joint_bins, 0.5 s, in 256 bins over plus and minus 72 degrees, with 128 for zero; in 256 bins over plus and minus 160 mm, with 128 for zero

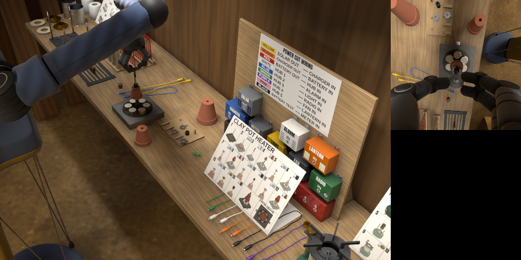R joints 108 5 -110 93 -71 17 -3, 738 141 277, 0 0 -100, -100 0 0, 20, tips 0 -23 159, 15 19 160, -15 21 160. Torso joints 874. Base. Camera -129 -1568 1439, 45 63 -63, 82 -57 1

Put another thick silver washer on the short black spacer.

128 127 129 128 128 128 130 9 128 128 128 128 128 128 128 128 128 128 128 128 128
